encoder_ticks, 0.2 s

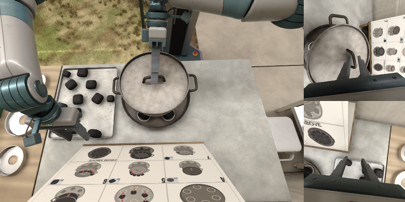R joints 92 52 -99 69 89 -69 18, 760 -492 897, 26 0 -97, 0 -100 0, 55. L joints 91 -8 -92 102 -129 97 19, 570 -206 970, 64 -8 -76, 77 2 64, 27. Torso joints 667. Camera 824 -205 1426, -34 -2 -94, 2 100 -3
3096,2640,920,2838,3063,1264,2253,55,3080,1951,996,3213,578,3148,2263,27,667

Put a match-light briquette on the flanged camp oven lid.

3071,2629,922,2816,3060,1286,2244,55,3098,1955,1018,3254,605,3182,2287,27,667
